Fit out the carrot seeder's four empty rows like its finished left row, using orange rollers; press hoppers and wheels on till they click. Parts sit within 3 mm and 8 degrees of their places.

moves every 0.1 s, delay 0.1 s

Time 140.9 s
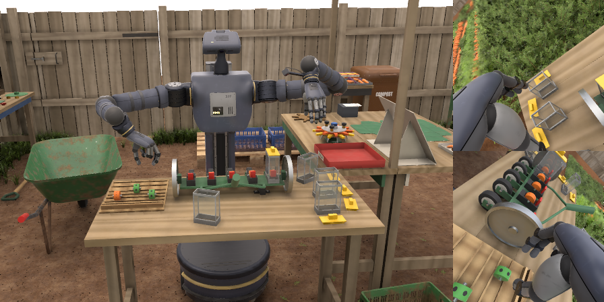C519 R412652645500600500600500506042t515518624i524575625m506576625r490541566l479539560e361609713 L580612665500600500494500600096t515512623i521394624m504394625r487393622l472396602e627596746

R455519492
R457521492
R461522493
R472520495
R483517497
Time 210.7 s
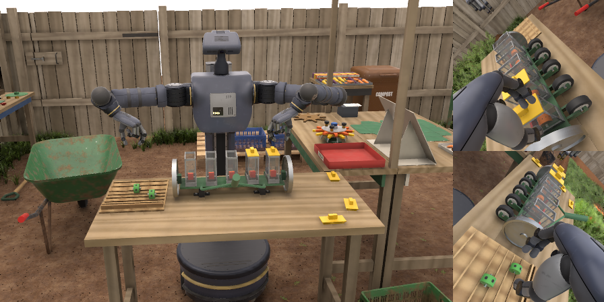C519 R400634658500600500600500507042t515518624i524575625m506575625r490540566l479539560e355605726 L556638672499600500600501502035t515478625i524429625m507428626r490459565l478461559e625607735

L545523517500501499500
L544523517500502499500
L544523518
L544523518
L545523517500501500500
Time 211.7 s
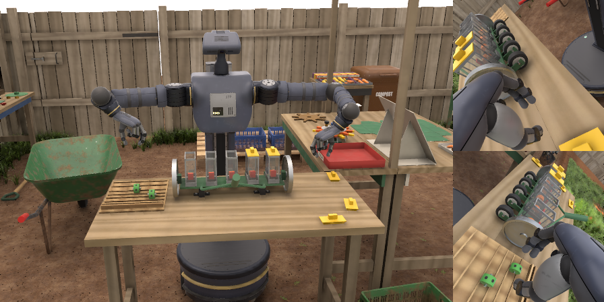C519 R400634658500600500600500507042t515518624i524575625m506575625r490540566l479539560e355605726 L603662690500600500600500498035t515478625i524429625m507428626r490459566l479461560e629606763

L528522511
L517519506500501499500
L508511502
hold
hold
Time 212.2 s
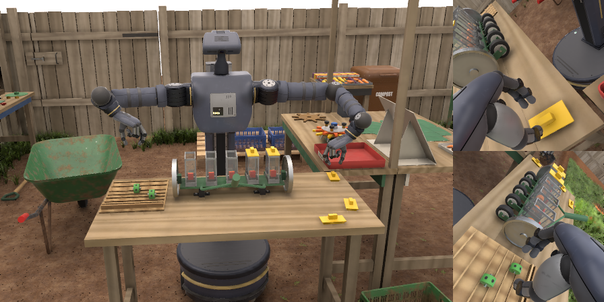C519 R400634658500600500600500507042t515518624i524575625m506575625r490540566l479539560e355605726 L617672695500600500600500497035t515478625i524429625m507428626r490459566l479461560e629607765

hold
hold
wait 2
L499500500
hold
L500500500
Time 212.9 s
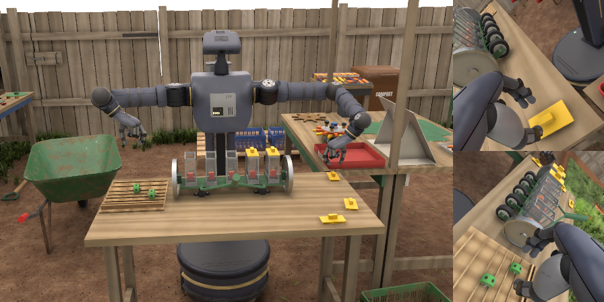C519 R400634658500600500600500507042t515518624i524575625m506575625r490540566l479539560e355605726 L616672695500600500600500497035t515478625i524429625m507428626r490459566l479461560e629607765

hold
L500502500t500495500i500504500m500505500
L500512500t500494500i500505500m500506500
L500523500t500494500i500505500m500506500
L500526500t500495500i500505500m500506500
L500523500t500495500i500505500m500506500
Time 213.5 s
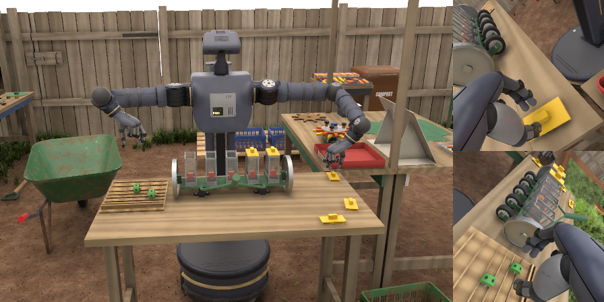C519 R400634658500600500600500507042t515518624i524575625m506575625r490540566l479539560e355605726 L616679695500600500600500497023t515472625i524434625m507435626r490459566l479461560e629607763

L500515500t500495500i500505500m500506500
L500508500t500495500i500505500m500506500
L500503500t500495500i500505500m500506500
Lt500500499i500506500m500501499
Lt500497499i500501500m499503499
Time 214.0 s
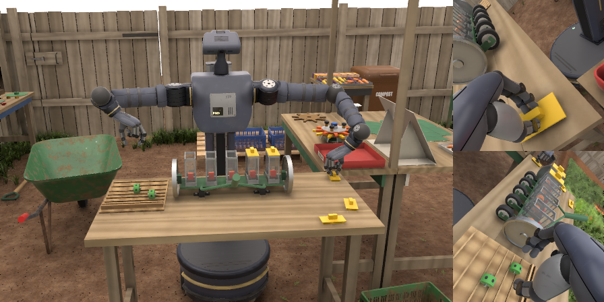C519 R400634658500600500600500507042t515518624i524575625m506575625r490540566l479539560e355605726 L616685694500600500600500497011t515468625i524441626m507442627r490459566l479461560e629609761

Lt501490497i499503498m499505497r500500499l500500499
Lt502483496i499504498m499508497r500500497l500500497
Lt502481494i499507497m500509496
Lr500500497l501500497
Lt501483494i498508497r500500497l501499498
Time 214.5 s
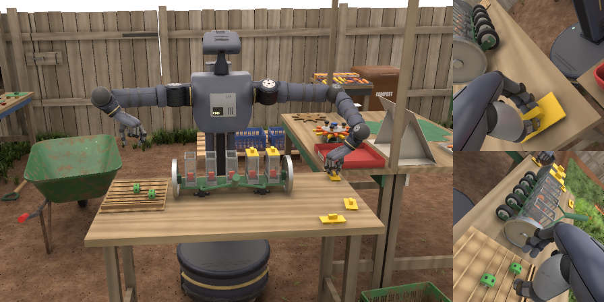C519 R400634658500600500600500507042t515518624i524575625m506575625r490540566l479539560e355605726 L616685694500600500600500497009t515466625i524441625m507442626r490459563l479461557e629609761

Ll501499498
Lr500500497l500500498
L500499500
L499492500r500499497l500500498
L497484499
L490474497
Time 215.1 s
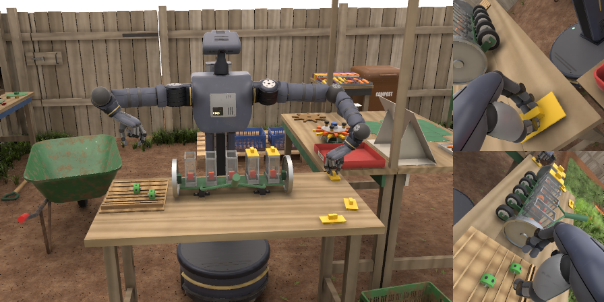C519 R400634658500600500600500507042t515518624i524575625m506575625r490540566l479539560e355605726 L616684694500600500600500497009t515466625i523441625m507442626r491459559l479460554e629609762

L481466494500499500500r499499498l500499498
L471465490
L463467487
L459469487500499501500
L459469487
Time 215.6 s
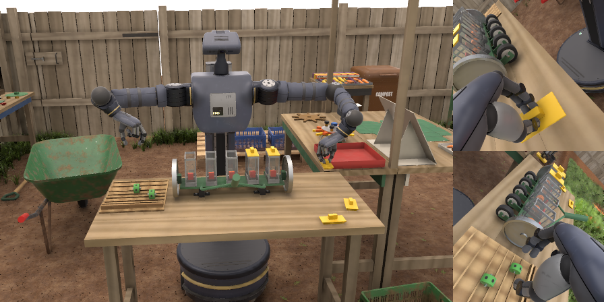C519 R400634658500600500600500507042t515518624i524575625m506575625r490540566l479539560e355605726 L604667690501600500600499498009t515466625i523441625m507442626r490458556l478459551e629607763

L459469486500499500500
L459469486500499500500
L458469486500499501500
L458469486500499501500
L458470486500499500500e497499470
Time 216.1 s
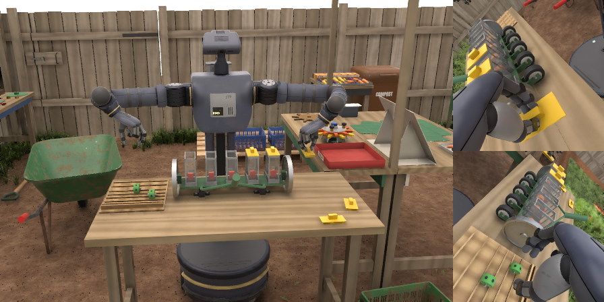C519 R400634658500600500600500507042t515518624i524575625m506575625r490540566l479539560e355605726 L581650683500600500600500500009t515466625i523441625m507442626r490458556l478459551e628608754

L458470486500498500500
L457471486
L456474486
L455478485500499501500
L454484484
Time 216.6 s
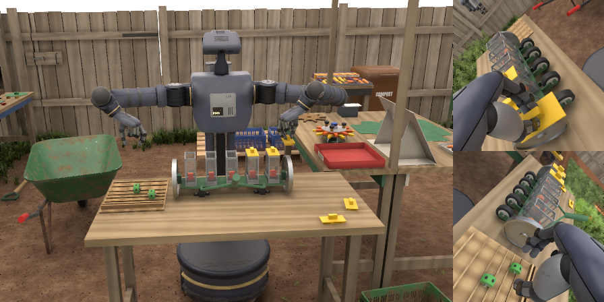C519 R400634658500600500600500507042t515518624i524575625m506575625r490540566l479539560e355605726 L557634676501600500600499502009t515466625i523441625m507442626r490458556l478459551e624608734

Re501500500 L452491484500499500500e481494460
L450496484500499500500e479494461
L449499483e475496461
L449500483499499501500e472498462
L450502483499498500500e469497464
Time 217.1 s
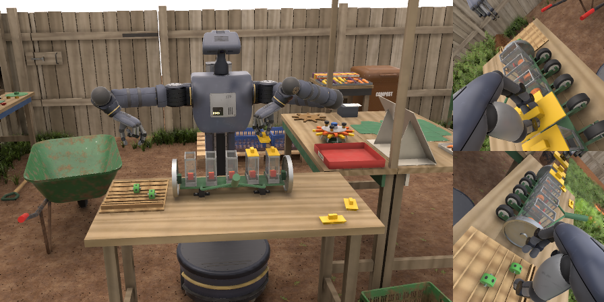C519 R400634658500600500600500507042t515518624i524575625m506575625r490540566l479539560e355605726 L530629667501600501600499503009t515466625i523441625m507442626r490458556l478459551e612605712

L451505484e467497466
L454511485e470500472
L459517487499499501500
L471519490
L483517494t500484495r500499500l500499500
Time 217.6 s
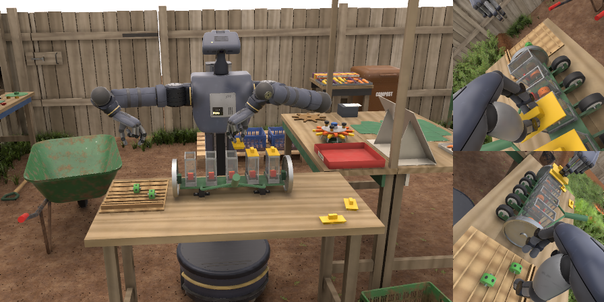C519 R400634658500600500600500507042t515518624i524575625m506575625r490540566l479539560e355605726 L504634659501600500600499506009t515466625i523441625m507442626r490458556l478459551e595605695

L493511498
hold
hold
hold
L500500500
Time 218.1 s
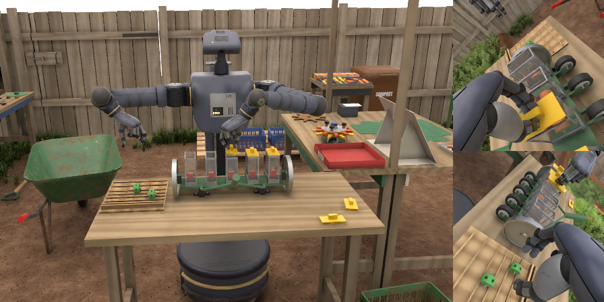C519 R400634658500600500600500507042t515518624i524575625m506575625r490540566l479539560e355605726 L500639657500600500600500506009t515466625i523442625m507442626r490457556l478458551e592607692

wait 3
L500500501
hold
hold
L501500500
hold
L501500500501502499500
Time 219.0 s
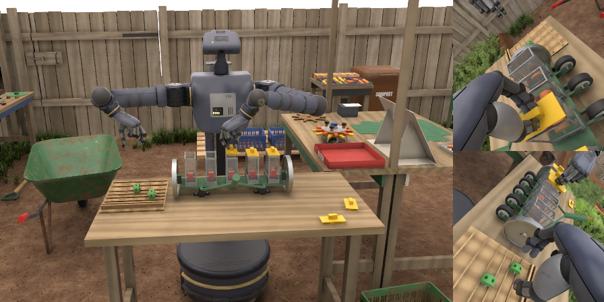C519 R400634658500600500600500507042t515518624i524575625m506575625r490540566l479539560e355605726 L500639657500600500600500506009t515466625i523442625m507442626r490457556l478458551e592607692

L500501500
L500502500
L500503500500501500500
L500504500
L500505500t500483494i499507498
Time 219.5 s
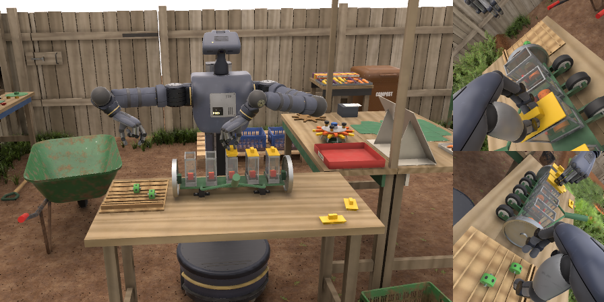C519 R400634658500600500600500507042t515518624i524575625m506575625r490540566l479539560e355605726 L500640657501600500600499503009t515466625i523442625m507442626r490457556l478458551e591608692

L500505500
L500504501
L500505500
L500504499
hold
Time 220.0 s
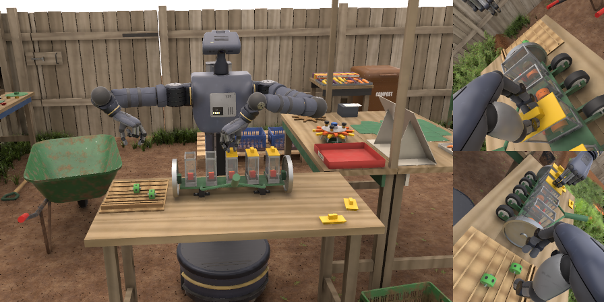C519 R400634658500600500600500507042t515518624i524575625m506575625r490540566l479539560e355605726 L500643657501600500600499503009t515466625i524442625m507442626r490457556l478458551e591609692

hold
Lt500487496i499505498m499507497
L500500500t500496499i500502499m500502499
Lt500501500i500499500m500499500
Lt500502500i500498500m500498500
Lt500503500i500497500m500497500
L500498500t500504500i500496500m500496500
L500492500t500511499i500489500m500488499r500500503l501502502
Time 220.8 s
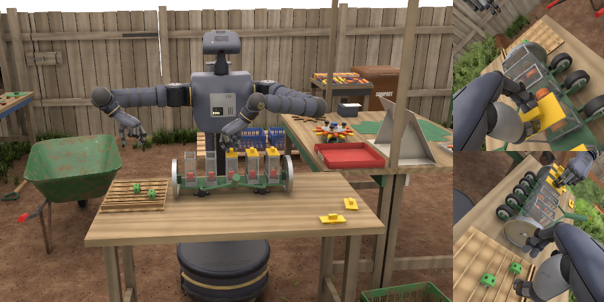C519 R400634658500600500600500507042t515518624i524575625m506575625r490540566l479539560e355605726 L500642657501600500600499503017t515470625i524438625m507438626r490457556l478458551e591609692

L501484500500499500500t500508499r500501504l500501503
L505477497500497500500m499493500r500502507l500501504
L512476493500495500500i500498500r500501504l500501503e505485504
L521487486500490500500r500499503l501502504
L530501480500485500500r500500502
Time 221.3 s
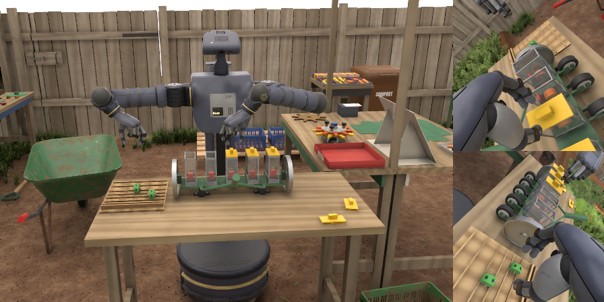C519 R400634658500600500600500507042t515518624i524575625m506575625r490540566l479539560e355605726 L503633655501600500600499509034t515477624i524429625m506428626r490459562l478460556e592604693

L535511476500483500500r500500502l501501503
L537514475500482500500
L537515475500481500500r500501501
L536515476499481500500r500501501e515502514
L536516476499481500500
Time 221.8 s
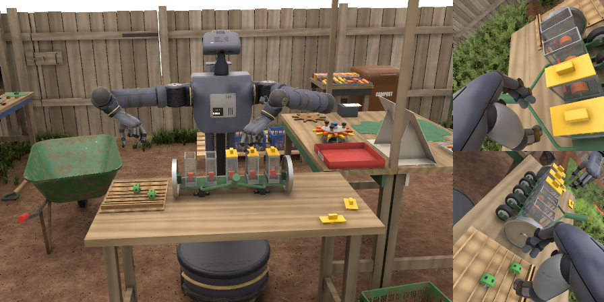C519 R400634658500600500600500507042t515518624i524575625m506575625r490540566l479539560e355605726 L522639641500600501591499542035t515478624i524429625m506428626r490459565l479461559e602606700

L537515475500481500500r500500501
L537516475500482500500
L536515475499482499500
L536516475499481499500
L536515476500481500500
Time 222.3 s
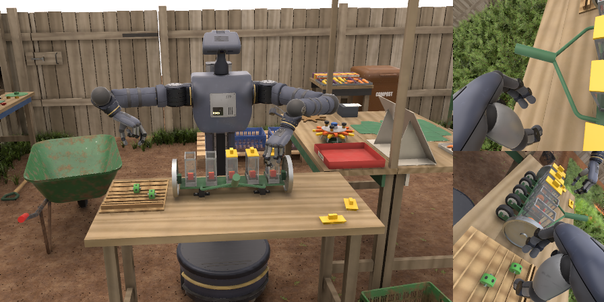C519 R400634658500600500600500507042t515518624i524575625m506575625r490540566l479539560e355605726 L542648627500600500570499571035t515478624i524429625m506428626r490460566l479461559e607609706

L537515476500481500500e502501502
L537516475499482500500e501501501
L536515475499482500500
L536516476500481499500
L536516476500481499500
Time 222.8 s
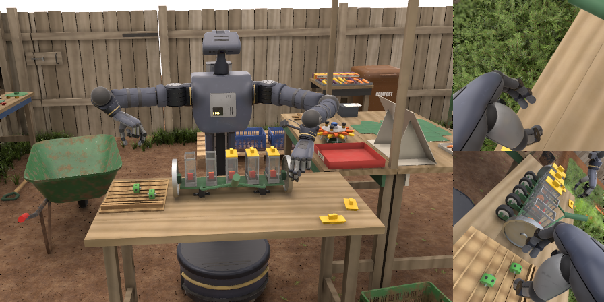C519 R400634658500600500600500507042t515518624i524575625m506575625r490540566l479539560e355605726 L562656614500600501541500591035t515478624i524429625m506428626r490460566l479461559e608610707

L536515475499482500500
L536515475499482500500
L536516476499481499500
L534517477499482499500
L531517478500484499500
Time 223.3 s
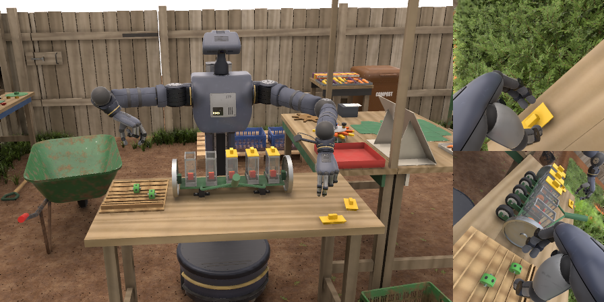C519 R400634658500600500600500507042t515518624i524575625m506575625r490540566l479539560e355605726 L582665600500600500507500600035t515478624i524429625m506428626r490459566l479461559e604614703

L522517484500488500500
L513516490499493500500e490504491
L506510496499497499500
L502502499
hold
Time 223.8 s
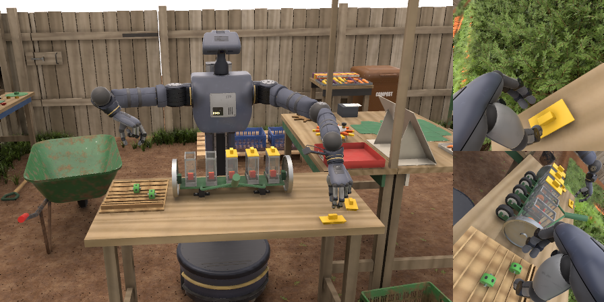C519 R400634658500600500600500507042t515518624i524575625m506575625r490540566l479539560e355605726 L591673594500600500491500600035t515478624i524429625m506428626r490459566l479461559e597616697

L499499500500500500500
L499502499t500497501i500504500m500505500
L500512499t500496501i500505500m500506500
L500523499i500505500m500506499
L500526500t500495500i500505500m500506500
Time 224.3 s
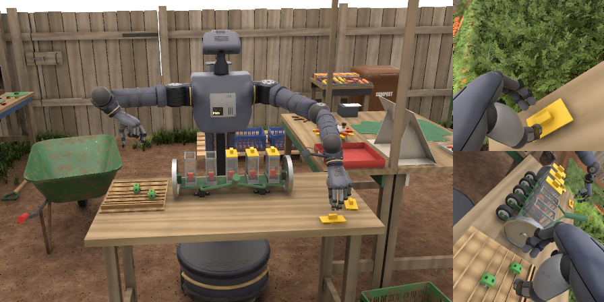C519 R400634658500600500600500507042t515518624i524575625m506575625r490540566l479539560e355605726 L591676593500600500491500600027t515475625i524433625m506433626r490459566l479461559e597617697

L500523500t500494500i500505500m500506500
L500515500t500494500i500505500m500505500
L499508500t500495500i500505500m500506500
Lt500494500i500505500m500506500
Lt500494500i500506500m500503500
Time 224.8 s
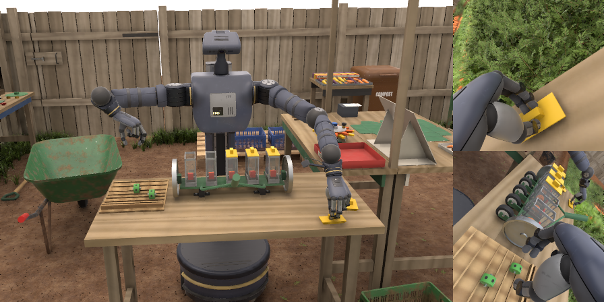C519 R400634658500600500600500507042t515518624i524575625m506575625r490540566l479539560e355605726 L591685593500600500491500600013t515468625i524440626m506441626r490459566l479461559e594622696

Lt500498499i500502500m500502499
Lt501492497i499503498m500505497r500500499
Lt501486495i498506497m500507496r500500497l500499498
Lt502481494i498507497m499509496l501500497
Lt502482494r500500497l501500497
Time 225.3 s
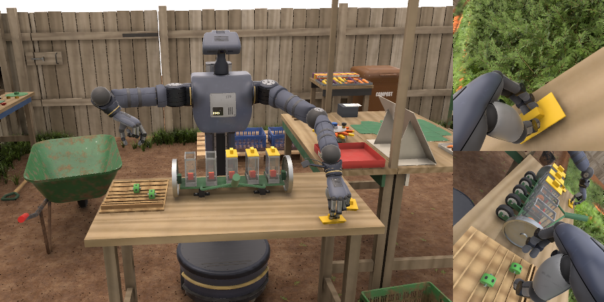C519 R400634658500600500600500507042t515518624i524575625m506575625r490540566l479539560e355605726 L591685593500600500491500600010t515467625i523442625m507443625r490459564l479461558e594622696

Lr500500497l501500497
Lr500500497
Li499508497r500500497l500500498
L500499500r500500497l500500498
L500492501
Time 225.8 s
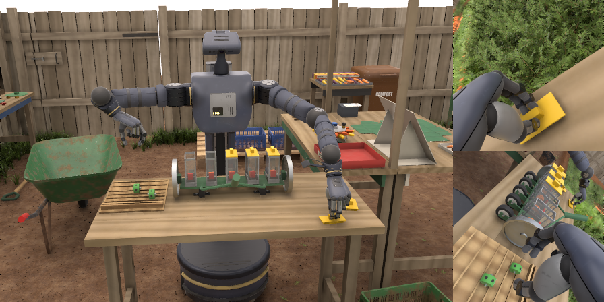C519 R400634658500600500600500507042t515518624i524575625m506575625r490540566l479539560e355605726 L591685593500600500491500600009t515466624i523442625m506443626r490460560l479461554e594622696

L498484502t501483494r500499497l500499498
L490475506500504500500
L480468510500508500500e515483509
L470468516500513500500
L462472521500516500500r499499499l500499499
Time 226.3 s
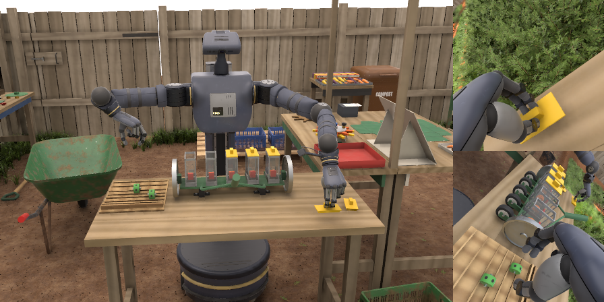C519 R400634658500600500600500507042t515518624i524575625m506575625r490540566l479539560e355605726 L585673597501600500499500600009t515466624i523442625m506442626r490459557l479460552e599617699

L458474523500518501500
L458475523501518501500
L458475523501518500500
L457474523500518500500e504489503
L456474523500518501500e502488501
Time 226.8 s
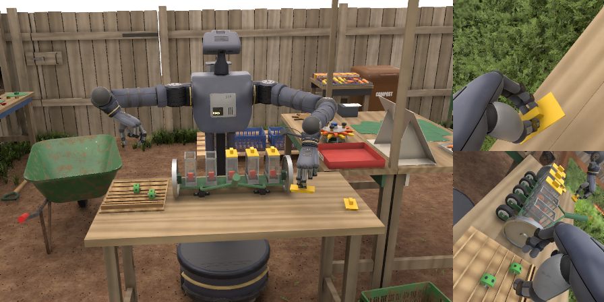C519 R400634658500600500600500507042t515518624i524575625m506575625r490540566l479539560e355605726 L562659609501600499532500595009t515466624i523442625m506442626r490458556l478459551e605612704

L457475523501518501500
L458475523501518500500
L458474523501518500500
L457475523501518500500
L457474523500518501500
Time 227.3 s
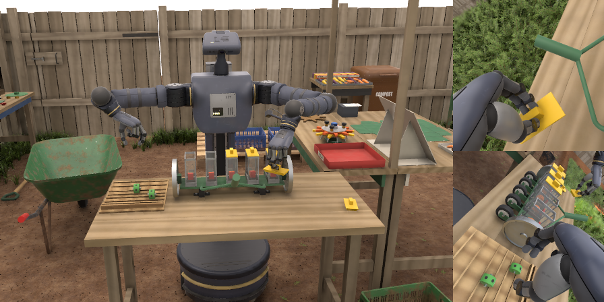C519 R400634658500600500600500507042t515518624i524575625m506575625r490540566l479539560e355605726 L539645622501600500562500578009t515466624i523442625m506442626r490458556l478459551e605607703

L457476523500518501500e488490489
L457477523500518500500e486488488
L456480524500518500500t500484494r500499500l500499500
L455484525501518500500
L454487525501518500500
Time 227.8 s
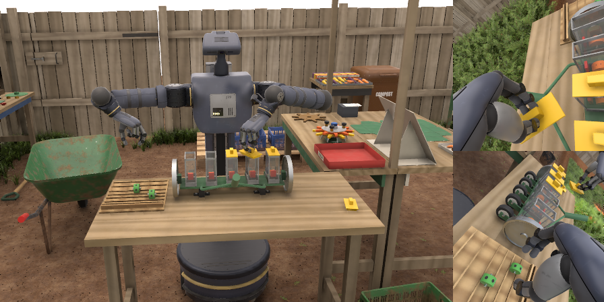C519 R400634658500600500600500507042t515518624i524575625m506575625r490540566l479539560e355605726 L512632637501600500587500550009t514466624i523442625m506442626r490458556l478458551e595602695

L453491525500518501500
L453497526500518501500e476498485
L454503526500518500500
L457510524500517500500
L461517521501515500500
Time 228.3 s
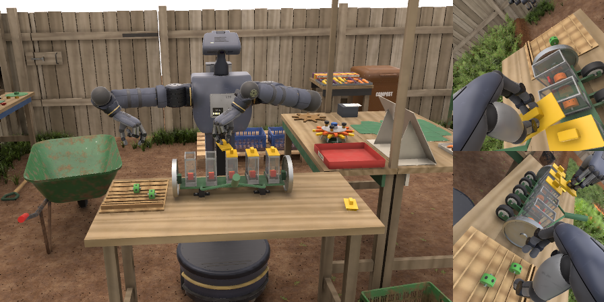C519 R400634658500600500600500507042t515518624i524575625m506575625r490540566l479539560e355605726 L489631650501600499598499521009t514466624i523442625m506442626r490457556l478458551e584601688

L472519515501511501500
L483517510500507501500
L493510505
hold
hold
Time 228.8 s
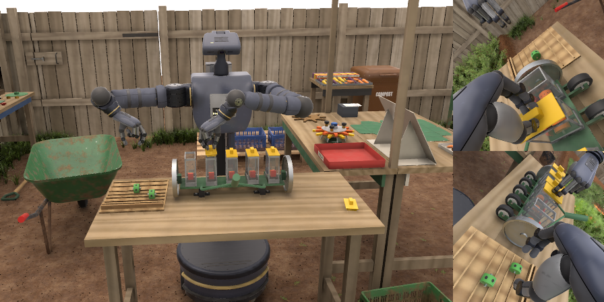C519 R400634658500600500600500507042t515518624i524575625m506575625r490540566l479539560e355605726 L478639656500600500600500506009t514466624i523442625m506442626r490457556l478458551e575606684

hold
L500500500500501500500
L500500501500503500500
L500501501499503501500
L500502501
L500503500
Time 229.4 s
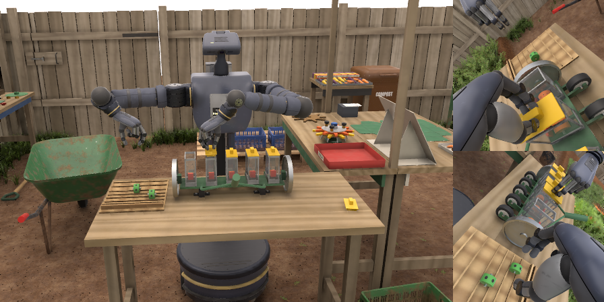C519 R400634658500600500600500507042t515518624i524575625m506575625r490540566l479539560e355605726 L478639656499600499600501503009t514466624i523442625m506442626r490457556l478458551e575607684

L500504500
L500505500
L501504500
L501504500
L500504500
